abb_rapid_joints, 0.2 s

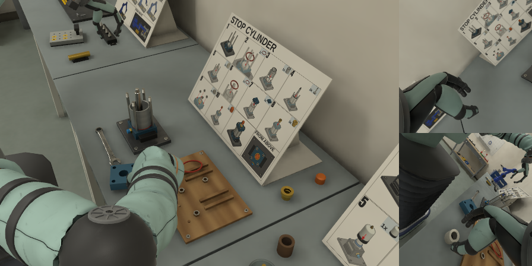R joints 109 90 -114 136 124 -35 -38, 354 -182 52, 0 0 -100, 0 100 0, 44, tips 13 11 104, 20 68 105, 5 68 105. L joints 65 108 -36 127 108 -77 71, 469 331 213, 0 0 -100, -100 0 0, 30, tips 13 -18 105, 20 -61 106, 5 -60 105. Torso joints 164. Camera 221 -711 687, 36 68 -64, 88 -47 0
T_ROB_R: MoveAbsJ [109.3,90.5,-114.0,136.2,124.5,-34.9,-38.1], vmax, fine, tool0;
T_ROB_R: g_MoveTo 43.6;
T_ROB_R: Set_thumb [12.7,11.4,104.3];
T_ROB_R: Set_index [20.0,67.6,105.4];
T_ROB_R: Set_middle [5.1,67.7,104.7];
T_ROB_L: MoveAbsJ [65.1,107.8,-36.0,127.2,107.5,-77.0,71.0], vmax, fine, tool0;
T_ROB_L: g_MoveTo 30.1;
T_ROB_L: Set_thumb [12.8,-17.8,104.7];
T_ROB_L: Set_index [19.9,-60.6,105.6];
T_ROB_L: Set_middle [5.4,-60.4,104.9];
Set_torso [164.3];

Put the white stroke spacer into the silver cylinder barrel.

T_ROB_R: MoveAbsJ [108.4,89.9,-114.3,136.0,123.5,-34.0,-38.3], vmax, fine, tool0;
T_ROB_R: g_MoveTo 43.9;
T_ROB_R: Set_thumb [12.8,11.1,104.3];
T_ROB_R: Set_index [20.0,67.8,105.4];
T_ROB_R: Set_middle [5.0,67.8,104.8];
T_ROB_L: g_MoveTo 30.5;
T_ROB_L: Set_thumb [13.1,-17.7,104.6];
T_ROB_L: Set_index [19.9,-60.7,105.6];
T_ROB_L: Set_middle [5.4,-60.3,104.9];
